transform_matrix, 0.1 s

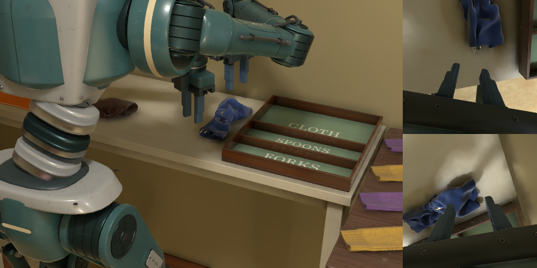R 546 -177 88, 2 -1 -100, 95 -31 2, 51. L 345 -135 71, 0 0 -100, -50 -87 0, 35. Base. Camera -886 -650 719, 82 33 -46, 38 -93 1
right matrix: 0.309 0.951 0.019 0.546 0.951 -0.309 -0.013 -0.177 -0.006 0.022 -1.000 0.088; gripper: 0.051
left matrix: 0.868 -0.497 0.002 0.345 -0.497 -0.868 -0.002 -0.135 0.002 0.001 -1.000 0.071; gripper: 0.035
base: 0.000 0.000 0.000

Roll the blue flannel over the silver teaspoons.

right matrix: 0.206 0.978 0.038 0.544 0.978 -0.206 -0.017 -0.177 -0.009 0.041 -0.999 0.087; gripper: 0.056
left matrix: 0.802 -0.597 0.014 0.348 -0.597 -0.802 -0.002 -0.139 0.013 -0.007 -1.000 0.070; gripper: 0.032
